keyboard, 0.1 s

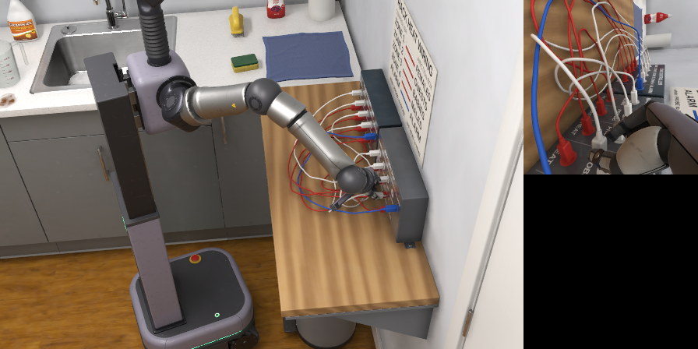R 246 1219 1230, 57 82 4, -7 0 100, 3, tips 16 28 104, 13 49 106, 6 38 53, -9 36 47. Base. Camera 1328, -4 68 73, 100 5 0

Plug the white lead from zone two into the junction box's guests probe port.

> x3
